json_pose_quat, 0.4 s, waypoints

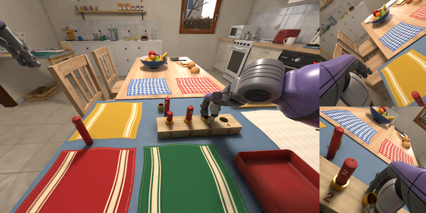R 553 -205 54, 3 1 -100, 100 1 3, 22, tips 15 29 124, 24 65 125, 6 67 125, -10 43 56. L 486 302 267, 0 0 -100, -100 0 0, 96, tips 15 12 123, 21 -106 124, 4 -106 125, -13 -107 122. Base. Camera 236 -4 334, 82 -4 -57, -5 -100 0
{"right": {"position": [0.553, -0.205, 0.054], "rotation": [0.006, 0.702, 0.712, 0.015], "gripper": 0.022, "thumb": [0.015, 0.029, 0.124], "index": [0.024, 0.065, 0.125], "middle": [0.006, 0.067, 0.125], "ring": [-0.010, 0.043, 0.056]}, "left": {"position": [0.486, 0.302, 0.267], "rotation": [0.000, 0.707, -0.707, 0.000], "gripper": 0.096, "thumb": [0.015, 0.012, 0.123], "index": [0.021, -0.106, 0.124], "middle": [0.004, -0.106, 0.125], "ring": [-0.013, -0.107, 0.122]}, "base": [0.000, 0.000, 0.000]}

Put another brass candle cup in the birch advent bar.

{"right": {"gripper": 0.024, "thumb": [0.015, 0.027, 0.124], "index": [0.024, 0.067, 0.125], "middle": [0.006, 0.068, 0.125]}}
